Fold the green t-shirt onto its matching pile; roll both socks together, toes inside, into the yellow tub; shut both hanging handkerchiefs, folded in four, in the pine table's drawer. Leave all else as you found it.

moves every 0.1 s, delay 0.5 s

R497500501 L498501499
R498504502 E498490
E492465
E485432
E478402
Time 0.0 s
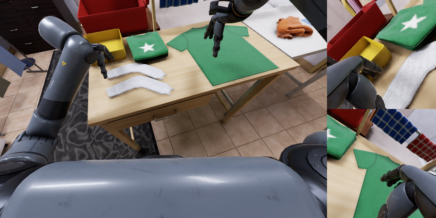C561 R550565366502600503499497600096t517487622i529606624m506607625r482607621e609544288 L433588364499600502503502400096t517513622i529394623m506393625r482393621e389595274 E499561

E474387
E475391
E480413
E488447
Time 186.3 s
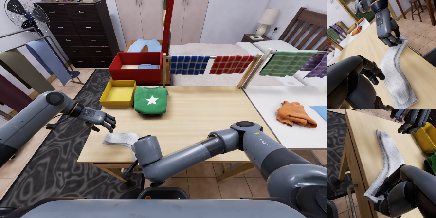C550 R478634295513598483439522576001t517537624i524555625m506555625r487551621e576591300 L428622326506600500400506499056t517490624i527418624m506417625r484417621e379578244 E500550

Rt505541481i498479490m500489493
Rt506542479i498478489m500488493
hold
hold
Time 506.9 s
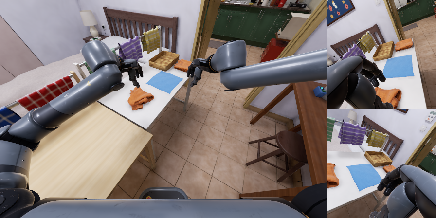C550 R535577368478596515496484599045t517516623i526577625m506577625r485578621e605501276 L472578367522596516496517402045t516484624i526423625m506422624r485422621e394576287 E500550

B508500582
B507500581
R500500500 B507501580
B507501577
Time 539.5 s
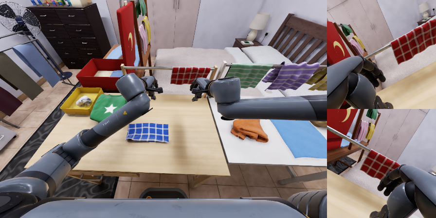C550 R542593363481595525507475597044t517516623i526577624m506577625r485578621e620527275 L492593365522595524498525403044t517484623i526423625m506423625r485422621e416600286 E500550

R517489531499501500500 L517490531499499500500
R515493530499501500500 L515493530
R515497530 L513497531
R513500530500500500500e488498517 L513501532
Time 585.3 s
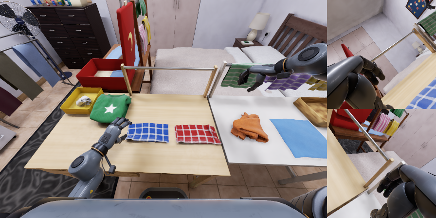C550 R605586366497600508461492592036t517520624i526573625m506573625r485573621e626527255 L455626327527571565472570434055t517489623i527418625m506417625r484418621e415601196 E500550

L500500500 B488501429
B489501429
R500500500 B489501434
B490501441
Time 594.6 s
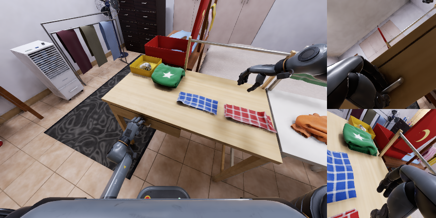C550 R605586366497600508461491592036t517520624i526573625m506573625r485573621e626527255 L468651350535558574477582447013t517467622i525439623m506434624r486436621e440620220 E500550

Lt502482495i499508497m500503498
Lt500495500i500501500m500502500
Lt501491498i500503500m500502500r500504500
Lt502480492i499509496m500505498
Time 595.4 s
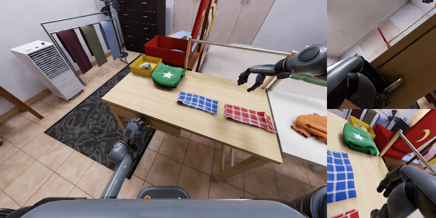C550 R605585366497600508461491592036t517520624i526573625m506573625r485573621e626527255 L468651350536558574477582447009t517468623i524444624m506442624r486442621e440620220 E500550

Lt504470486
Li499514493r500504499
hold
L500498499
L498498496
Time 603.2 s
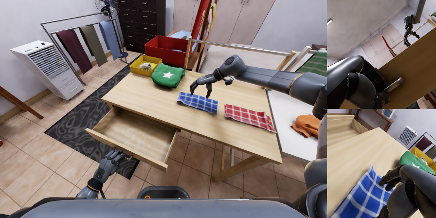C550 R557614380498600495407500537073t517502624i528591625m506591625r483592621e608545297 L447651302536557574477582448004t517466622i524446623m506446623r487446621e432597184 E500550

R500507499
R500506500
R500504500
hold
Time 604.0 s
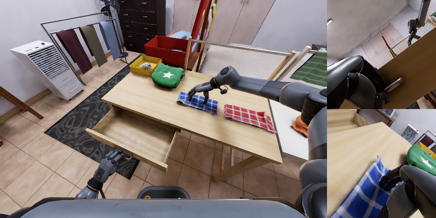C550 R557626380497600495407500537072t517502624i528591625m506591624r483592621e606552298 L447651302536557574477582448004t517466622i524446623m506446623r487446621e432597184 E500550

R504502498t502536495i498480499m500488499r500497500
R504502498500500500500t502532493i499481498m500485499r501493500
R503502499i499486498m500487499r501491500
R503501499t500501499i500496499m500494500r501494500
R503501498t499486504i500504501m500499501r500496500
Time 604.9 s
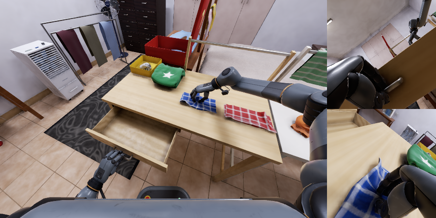C550 R559626379497600495407499537013t519542618i525568623m506575623r484580621e607552297 L447651302536557574477582448004t517466622i524446623m506446623r487446621e432597184 E500550

R503502498i500499500
R503502498t500502500m500498500r500497500
R503503498t500506500i500497500m500498500r500495500
R503503498t501520497i499491499m500494499
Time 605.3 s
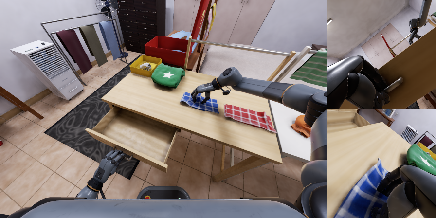C550 R560626379497600496407499537037t517522623i526575625m506576624r485578621e608552296 L447651302536557574477582448004t517466622i524446623m506446623r487446621e432597184 E500550

Rt503531491i499484496m500491498r500497500
R501502499t503527491i499485496m500490498r500496500
Rt501510497i499493498r501494500
Rt499495503i500500501m500497501r501494500
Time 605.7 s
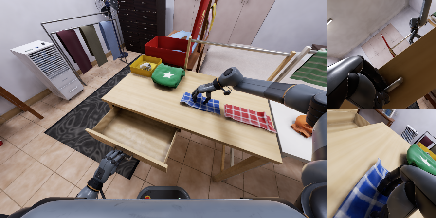C550 R561626379497600496407499537042t517518623i526575625m506577625r485576621e609552296 L447651302536557574477582448004t517466622i524446623m506446623r487446621e432597184 E500550

Rt499492504i500501501r500495500
Rt499491504i500502502r500496500
Rm500500501r500497500
Rt499496502r500497500
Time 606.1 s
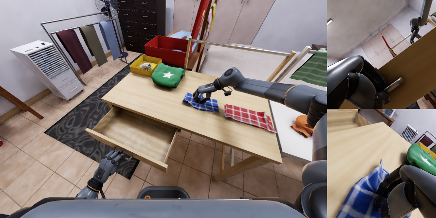C550 R561626378497600495407499537003t519545617i525561622m506568622r485570621e609552295 L447651302536557574477582448003t517466622i524446623m506446623r487446621e432597184 E500550

hold
Rt499498501r500498500
Rm500499501
Rt500496501i500502501m500501501r500501500
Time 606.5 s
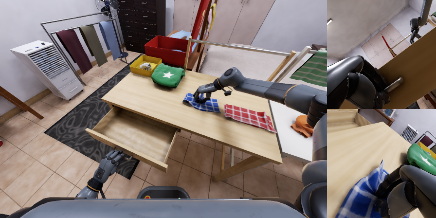C550 R561626378497600495407499537009t518538621i525562623m506565623r486564621e609552295 L447651302536557574477582448004t517466622i524446623m506446623r487446621e432597184 E500550

R501500499t500495501i500503501r500503500
R501498499t500490501i501506501m500505501r499509500
R501496500t499489501i501508500m500507501r499510500
R500494500500500499500t499493500i500504499m500504500r499506500
R500493500t500496500i500503500m500503500r500504500
R500493499t500497500i500503500m500502500r500503500
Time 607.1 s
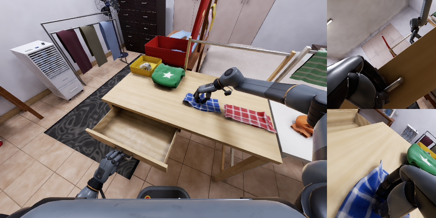C550 R561626378497600495407499537012t517535623i525563624m506565624r486560621e609551295 L447651302536557574477582448004t517466622i524446623m506446623r487446621e432597184 E500550

R499492498t500496500i500504500m500504500r500504500
R498490497t500495500i500504500m500504500r500504500 Lt504472488i499514494r500507497
R498489496t500496500i500504500m500505500r500505500
R497489495t500496500i500504500m500504500
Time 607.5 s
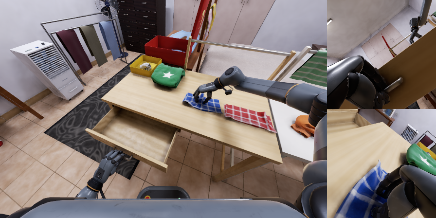C550 R562625378498600495407500537030t517524624i526570625m506571625r485570621e609550295 L447651302536557574477582448003t517466622i524446623m506446623r487446621e432596183 E500550

R497490495i500504500m500504500r500504500
R498491496t500495500i500504500m500504500r500504500
R498494497t500491500i501508500m500508500r499508500
R499497499t500487500i501512500m500512500r499512500
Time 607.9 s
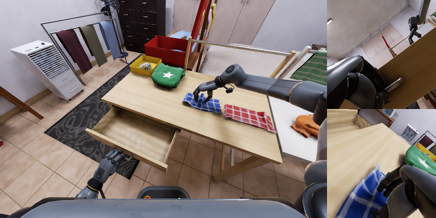C550 R561621377498600495407500537038t517520624i526574625m506574625r485575621e610548294 L447651302536557574477582448004t517466622i524446623m506446623r487446621e432596183 E500550

hold
R500499499
hold
hold
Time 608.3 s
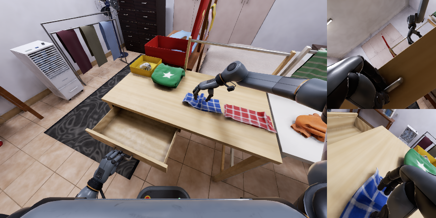C550 R560617375498600495407500537048t517515624i526579625m506580625r484580621e611546293 L447651302536557574477582448004t517466622i524446623m506446623r487446621e432597184 E500550

hold
R502504497500499500500t500501500i500499500r500499500
R504509494500498501500t501506500i500496500m500498500r500498500
R505513493500498501500t500502500i500498500
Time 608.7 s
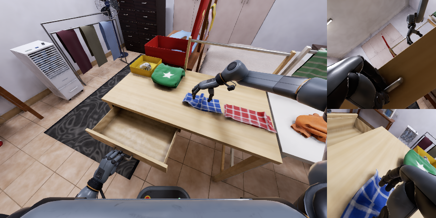C550 R560616375498600495407500537071t516503624i528591625m506591625r483591621e611545292 L447651302536557574477582448004t517466622i524446623m506446623r487446621e432596183 E500550

R505514494500498501500t500507500i500496500m500497500
R503513496t500499500i500501500m500499500
R500511498i500501500
R500509499
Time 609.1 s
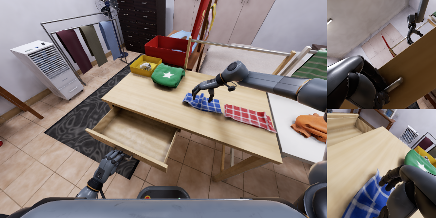C550 R561617374498600495407500536072t516503624i528591625m506592625r483591621e612545292 L447651302536557574477582448004t517466622i524446623m506446623r487446621e432596184 E500550

R500507500501500501500
R500505500
R500504500
hold
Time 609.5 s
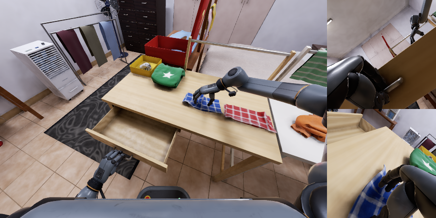C550 R562623372497600495406499534065t517507624i527588625m506589625r484590621e613548291 L447651302536557574477582448004t517466622i524446623m506446623r487446621e432596184 E500550

L499500499
R501503499
hold
Rt500502500i500498500m500498500r500497500
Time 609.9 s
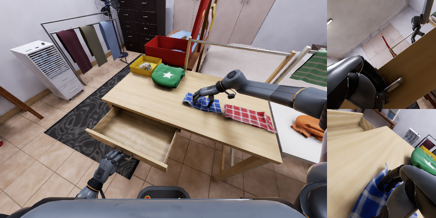C550 R562626373496600496406498534067t517505624i527589625m506589625r484590621e612550291 L447651302536557574477582448004t517466622i524446624m506446623r487446621e432597184 E500550

R500503500t500509500i500495500r501493500
R498503500t501520499i499489500m500494500
R497503500t501532496i499483499m500490499r500495500
R497503500t502535492i498481497m500487498r500495500
R497503500t502523494i499485497m500487498r501490500
R498502500t501508498m500490500r501489500
R498501500t499494503i500500501m500497501r500495500
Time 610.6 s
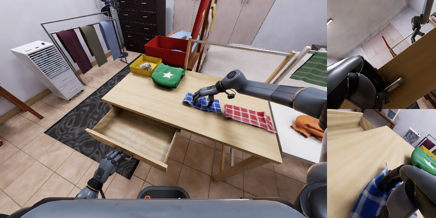C550 R562626373496600496406498534065t517506624i527587625m506588624r484586621e612550292 L447651302536557574477582448004t517466622i524446623m506446623r487446621e432597184 E500550

R498501501t498484505i501506502m500501502
R498501501500500501500t498476505i501513503m500507502r500505500
R497501500t499485503i501507502m500503502r500500499
R498502500t499487502i500504501m500504501r500501500
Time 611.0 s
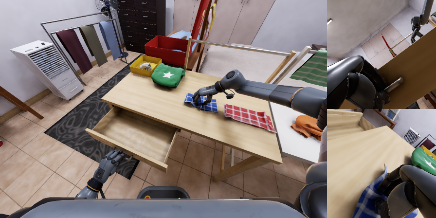C550 R561626373496600496406498534012t519542618i525566622m506574623r485578621e612551292 L447651302536557574477582448004t517466622i524446623m506446623r487446621e432596184 E500550

R498503500t499492502i500498500m500499501r500498500
R498503500t500493501m500499500
R499504500t500499501i500496500m500497500r500497500
R499504500500500501500t500505499i500497499m500498499r501493500
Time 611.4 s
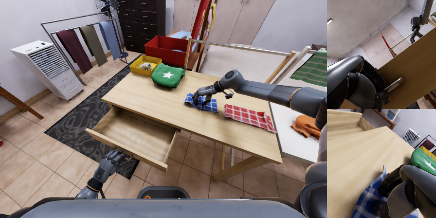C550 R560626374495600496406497534025t517530622i526570624m506572624r485574621e612551292 L447651302536557574477582448004t517466622i524446623m506446623r487446621e432597184 E500550

R498504500t501516497i499492498m500496499
R497504500t502528492i499486496m500493498
R497504500500499501500t500499500i500500501m500499500r500498500
R497502500t499493503i500502502m500497501
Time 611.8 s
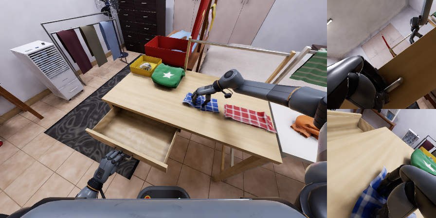C550 R558626374495600496406497534036t517521624i526573625m506574625r485573621e611551293 L447651302536557574477582448004t517466622i524446624m506446623r487446621e432597184 E500550

R498501500501500501500t499494502i500503501m500501501r500497500
R498502500501500502500t501512496i499492497m500497499r500497500
R498503500t503526489i499484494m500492497r500496500
R497502501500500501500t503527488i499484494m500491497
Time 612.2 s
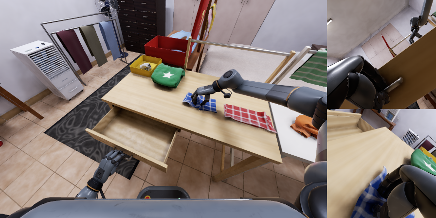C550 R558626374495600496406496534022t517530622i525566624m506570624r486567621e611552294 L447651302536557574477582448004t517466622i524446623m506446623r487446621e432597184 E500550

R497501501500500501500t502518492i499489496
R497500500501500502500t502517492i499487496m500496499r500498500
R498500500501500503500t503518491i499486495m500495499r500498500
R498500500501500503500t503518491i499485495r500497500
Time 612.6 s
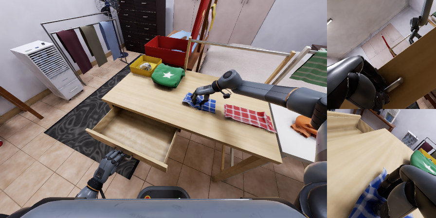C550 R557626375493600497406494533013t518535621i525563623m506567624r486564621e611552293 L447651302536557574477582448004t517466622i524446624m506446623r487446621e432597184 E500550

R498501501501500503500t503519491i499484494m500494499
Ri499483494r500498500
Rt503520490m500494498r500498500
Ri499482493m500493498r500498500
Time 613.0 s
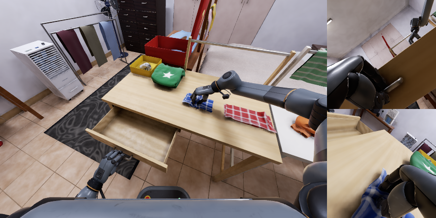C550 R555627375490600498406492533000t518545619i525560623m506561622r486561621e611553293 L447651302536557574477582448004t517466622i524446624m506446623r487446621e432596184 E500550

Rt503521490r500498500
Rt503521489r500498500
R500501499t503522489i498481493m500493497
Rr500498500
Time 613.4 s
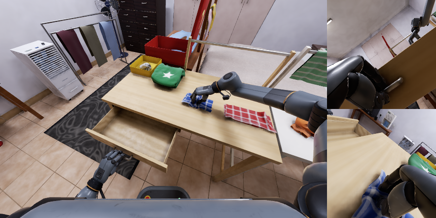C550 R554626375486599499406487533000t518546619i525560624m506559623r486558621e611555293 L447651302536557574477582448004t517466622i524446624m506446623r487446621e432596184 E500550

Ri498480492
Rt504523488m500492497
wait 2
R500500500r500499500 Lt505473489i499515493m500508496r500508496
R500497500499500499500
R500493500
R500489500500500498500
R499485500
R499484500500500499500
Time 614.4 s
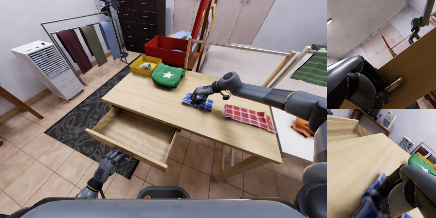C550 R554626375486599499406487533000t517546620i525559625m506558624r487555621e611555293 L447651302536557574477582448004t517466622i524446624m506446623r487446621e432596184 E500550

R499484500499500499500
R500484500499500499500
R500483500
R499482500500500499500
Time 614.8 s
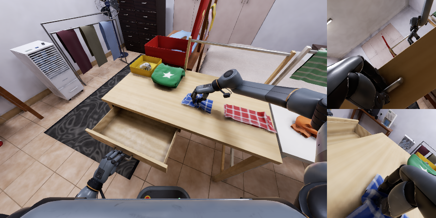C550 R554623375489599499406490533000t517546620i525559625m506558624r487554621e611553293 L447651301536557574476582448004t517466623i524447623m506446623r487447621e432596183 E500550

R498481499e501486499 Le500499499
R498479499
R498478498
R498478498
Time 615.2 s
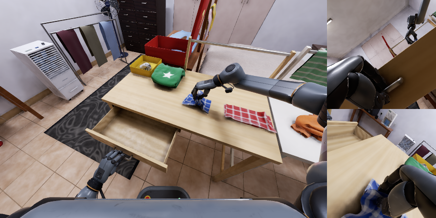C550 R554616375490599498406491533000t517546620i525559625m506558624r487554621e611549293 L447651302536557574476582448004t517466623i524447623m506446623r487447621e432596184 E500550

R497479498
R496481498499500499500
R496484497
R495487496
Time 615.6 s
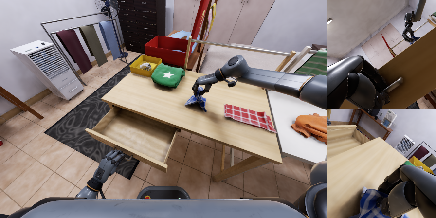C550 R554607375491600498406492533000t517546620i525559625m506558624r487554621e612543292 L447651302536557574476582448004t517466623i524447623m506446623r487447621e432596184 E500550

R489491493500501500500
R482493490
R474495486500501500500
R470496484500502500500
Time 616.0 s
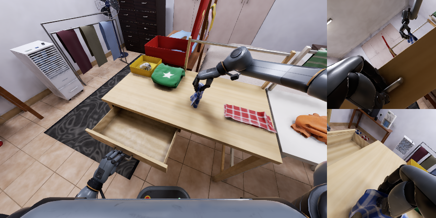C550 R552599374492600497406493533000t517546620i525559625m506558624r487554621e612539291 L447651302536557574476582448004t517466623i524447623m506446623r487447621e432596184 E500550

R473496486
R480497490500501501500 Lt503472489r500507497
R490499495
hold
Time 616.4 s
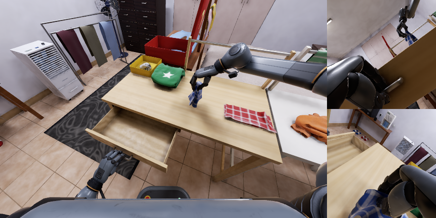C550 R546595370492600497406493534000t517546620i525559625m506558624r487554621e613537290 L447651302536557574476582448004t517466623i524447623m506446623r487447621e432596184 E500550

R499500499500500500500
hold
R500499500
hold
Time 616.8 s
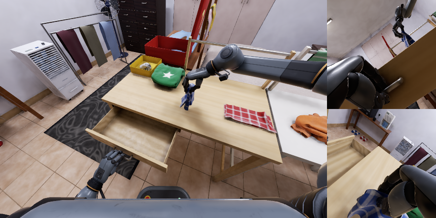C550 R536594365491600497407493536000t517546620i525559625m506558624r487554621e612534290 L447651302536557574476582448003t517466623i524446623m506446623r487446621e432596184 E500550

hold
hold
hold
hold
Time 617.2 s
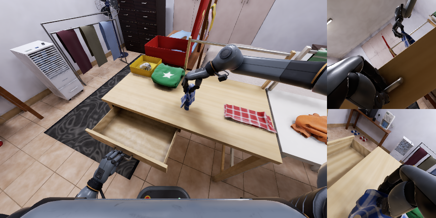C550 R536594365491600497407493536000t517546620i525559625m506558624r487554621e612534290 L447651301536557574477582448003t517466623i524446623m506446623r487446621e432596184 E500550

hold
hold
hold
hold
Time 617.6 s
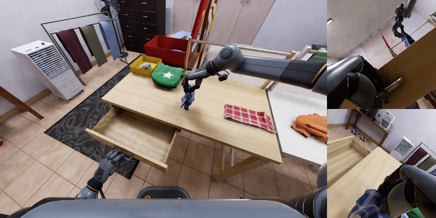C550 R536594365491600497407493536000t517546620i525559625m506558624r487554621e612534290 L447651301536557574477582448003t517466623i524446623m506446623r487446621e432596184 E500550

hold
R495500498
R489499496500501500500
R481499493
R474499490501501501500
R467499487
R462499486500501501500
